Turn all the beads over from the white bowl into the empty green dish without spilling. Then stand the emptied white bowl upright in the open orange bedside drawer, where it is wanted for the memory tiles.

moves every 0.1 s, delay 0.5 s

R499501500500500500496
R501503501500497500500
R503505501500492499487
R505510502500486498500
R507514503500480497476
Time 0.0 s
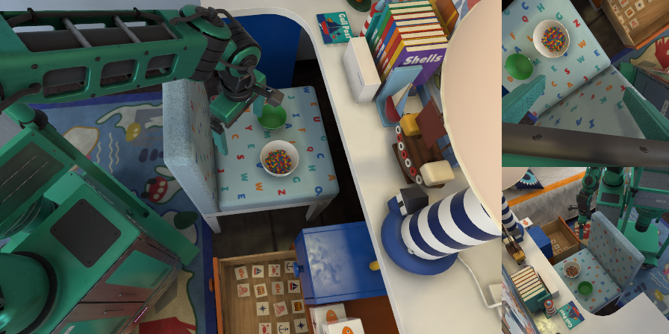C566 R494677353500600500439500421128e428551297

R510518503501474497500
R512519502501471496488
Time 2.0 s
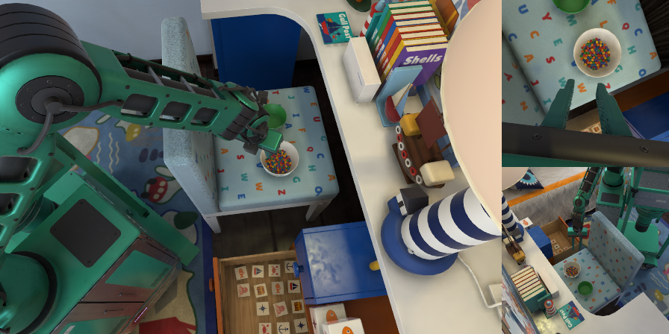C566 R508717358513597519593495463036e440569313

R499533508501485496500
R500525507501492498500
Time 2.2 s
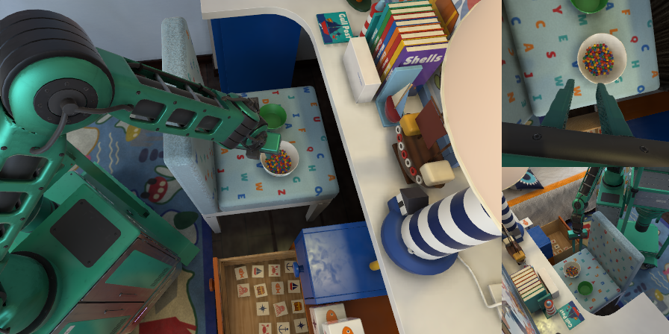C566 R508723359513596523598490485036e442572315

R501514504
hold
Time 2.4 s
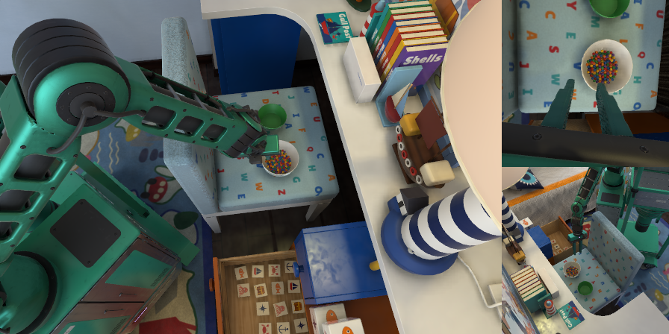C566 R507730360513596527599485507036e445577317

hold
hold
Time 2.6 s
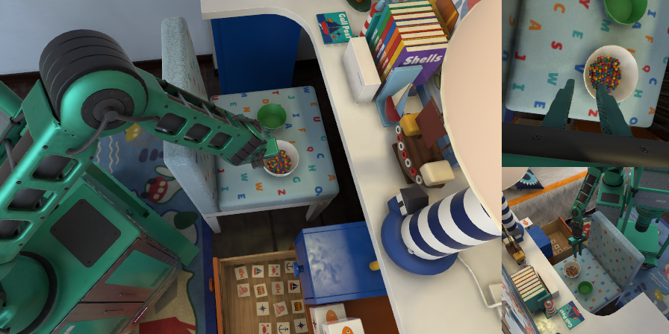C566 R507738362512595529596481522036e448583319

R499501500
hold
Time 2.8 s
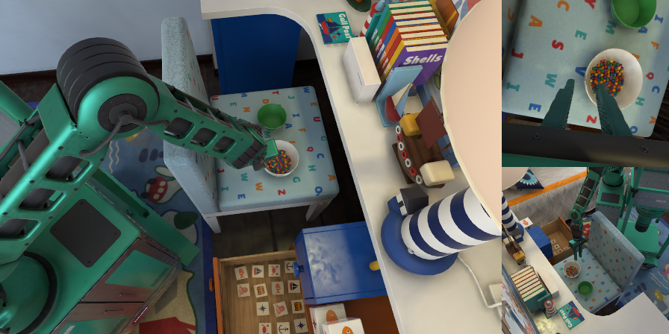C566 R507742363511595530595480526036e450587321

R498502500
hold
hold
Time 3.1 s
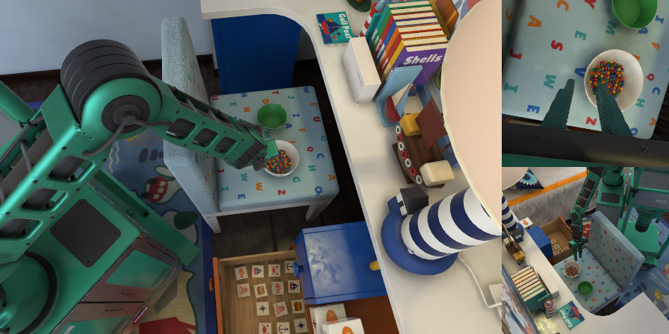C566 R507743363511595531595480526036e451589321

R500501501
R501507502
R502515504e509516503
R503523506
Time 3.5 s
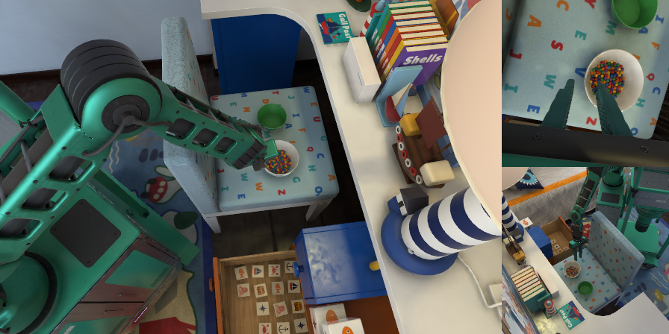C566 R507743363511595531595480526036e451589321

R504527509
R504527508500500499500
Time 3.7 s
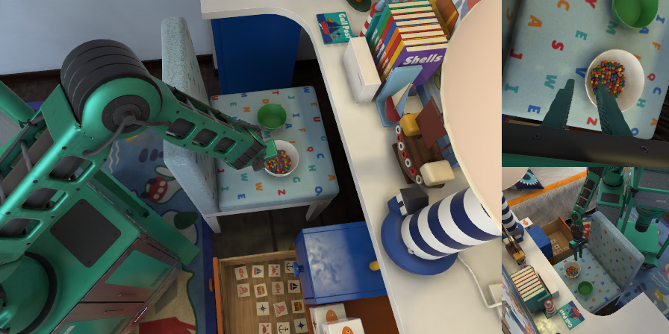C566 R507743363511595531595480526036e451589321

R502522508
R501519506
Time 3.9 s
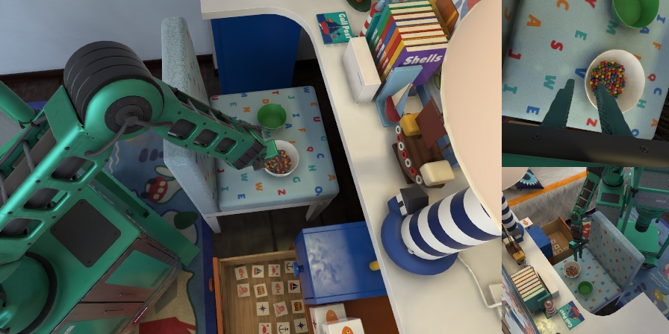C566 R507745364511595531595480526036e451590322

R502514504
R501508502
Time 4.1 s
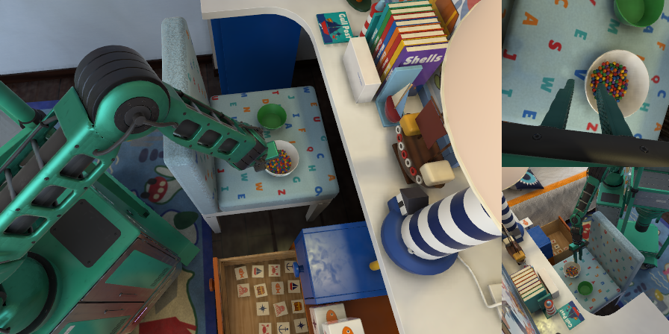C566 R508750365511595530595480526036e452594324

hold
hold
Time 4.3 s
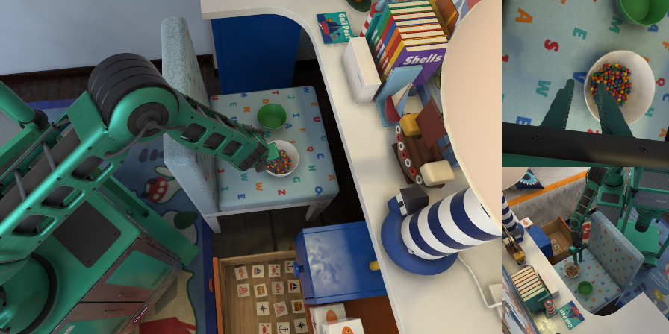C566 R509756367512595530594480526036e454599325

R499500501499500500464
hold
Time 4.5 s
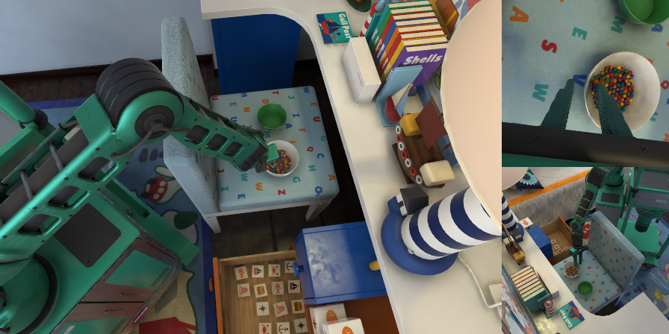C566 R510760368512595530594480526036e455605327

R499501500500500500500
hold
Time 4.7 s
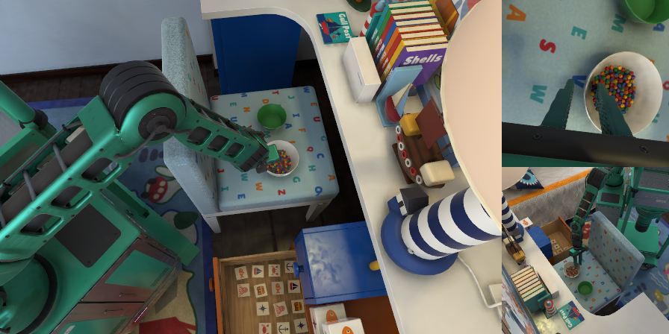C566 R510761368512594530594480526036e455605327

hold
hold
hold
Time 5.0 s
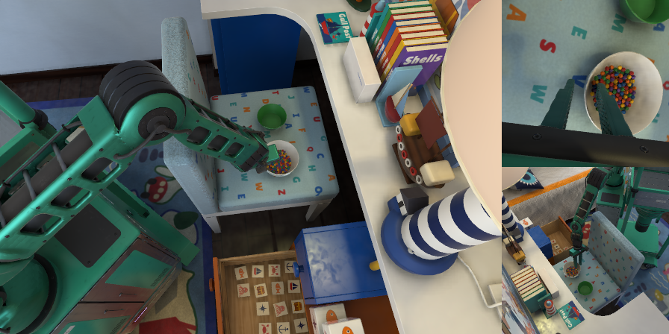C566 R510760369512595530594480526036e455605327

hold
hold
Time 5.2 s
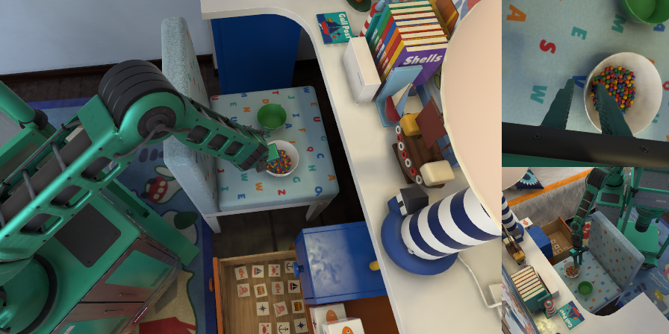C566 R510761368512595530594480526036e455605327

hold
R500493501
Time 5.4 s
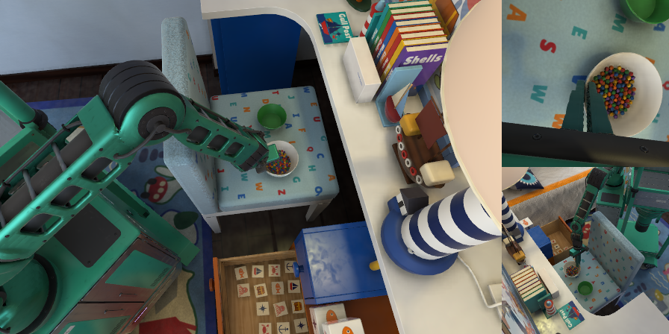C566 R510761368512595530594480526005e455605327

R500484501
R500474501
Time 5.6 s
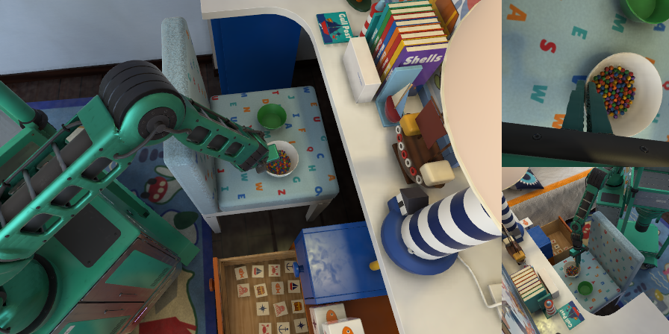C566 R510761368512595530594480526005e455605327

R500469500
R499473500
R499481501
